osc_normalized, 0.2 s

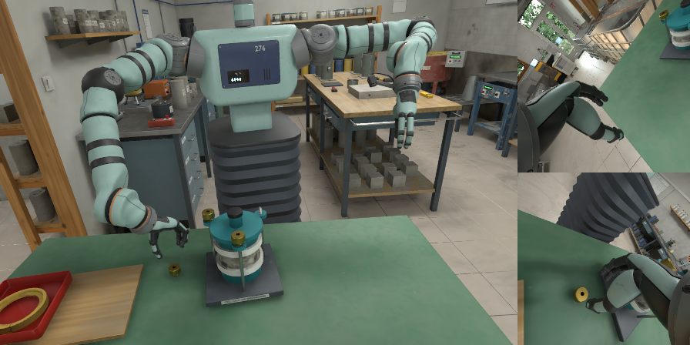R 426 -279 83, 0 0 -100, -62 79 0, 47, tips 12 10 104, 20 69 105, 5 69 105. L 423 312 302, 0 0 -100, -94 33 0, 56, tips 13 -5 105, 21 -73 106, 6 -73 105. Base. Camera 1098 -127 574, -90 11 -42, 16 99 -7

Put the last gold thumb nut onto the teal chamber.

[0.002, 0.005, -0.110, 0.007, -0.006, 0.158, -0.17, 0.000, 0.000, 0.000, 0.000, 0.000, 0.000, 0.000, 0.000, 0.000, 0.000, 0.003, 0.000, 0.000, 0.000, 0.000, -0.39, 0.000, 0.000, 0.000, 0.000, 0.000, 0.000, 0.000, 0.000, 0.000, 0.000, 0.000, 0.000]
